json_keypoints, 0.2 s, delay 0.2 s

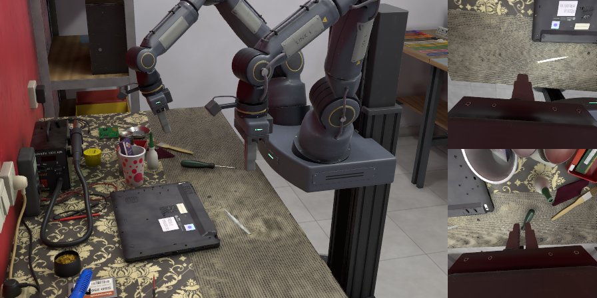R 465 -74 153, -28 -2 -96, 6 -100 0, 10. L 340 384 233, 0 1 -100, 0 -100 -1, 0. Base. Camera 653 1405 747, -22 -89 -41, -97 24 1
{"right": {"points": [498.9, -72.2, 268.4, 463.9, -59.5, 153.4, 465.6, -89.0, 153.4]}, "left": {"points": [340.7, 383.2, 352.9, 340.4, 373.9, 232.8, 340.4, 393.9, 232.9]}, "base": [0.0, 0.0, 0.000]}

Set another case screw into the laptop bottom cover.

{"right": {"points": [516.8, -183.0, 258.1, 487.9, -156.1, 143.8, 477.6, -184.0, 143.7]}, "left": {"points": [340.5, 382.8, 353.0, 340.3, 373.7, 232.9, 340.4, 393.7, 233.1]}, "base": [0.0, -0.1, 0.000]}
